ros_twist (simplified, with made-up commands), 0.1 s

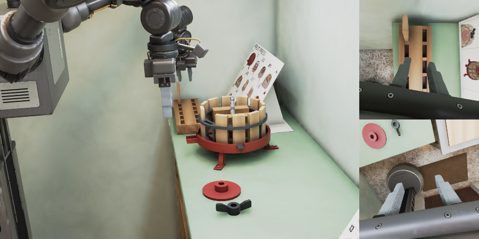R 430 -358 330, 0 0 -100, -8 -100 0, 60. L 547 495 170, 11 44 -89, 97 -24 0, 32. Base. Camera 385 -1407 676, 6 94 -34, 99 -9 -6

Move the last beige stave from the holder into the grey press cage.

right_twist: {linear: {x: 0.000, y: 0.000, z: 0.000}, angular: {x: 0.00, y: 0.00, z: 0.00}}
right_gripper: {position: 0.060}
left_twist: {linear: {x: -0.056, y: 0.251, z: -0.030}, angular: {x: -0.05, y: -0.01, z: 0.57}}
left_gripper: {position: 0.032}
cmd_vel: {linear: {x: 0.000, y: 0.000}, angular: {z: 0.00}}
